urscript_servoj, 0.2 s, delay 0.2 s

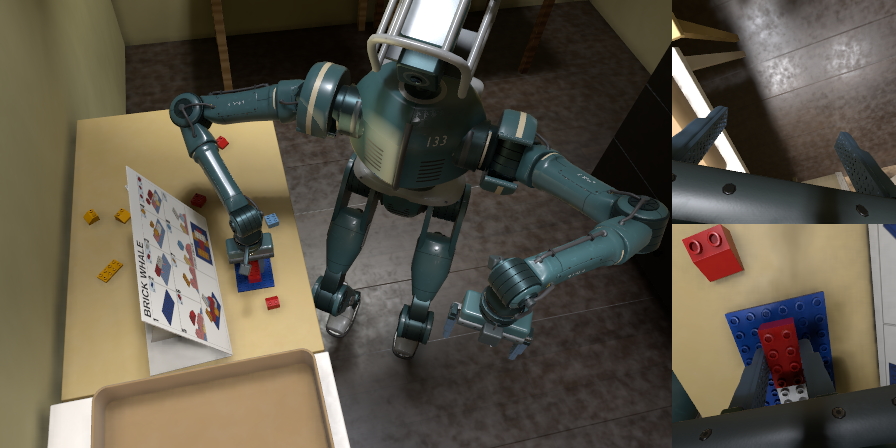R joints 42 74 -74 124 -118 73 21, 308 -302 28, 0 1 -100, 53 -85 -1, 31. L joints 120 46 -104 92 110 -97 44, 477 246 351, 0 0 -100, 0 100 0, 110. Torso joints 352. Base. Camera 986 107 1292, -57 -16 -81, -33 94 4
servoj([0.7299, 1.2842, -1.2845, 2.1723, -2.0594, 1.2733, 0.3741]) # right
rq_move(184) # right
servoj([2.0888, 0.8063, -1.8221, 1.6001, 1.9271, -1.6910, 0.7702]) # left
rq_move(0) # left
set_torso([0.352])
set_base([0.000, 0.000, 0.0000])

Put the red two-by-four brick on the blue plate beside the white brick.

rq_move(149) # right
set_base([0.000, 0.000, -0.0001])
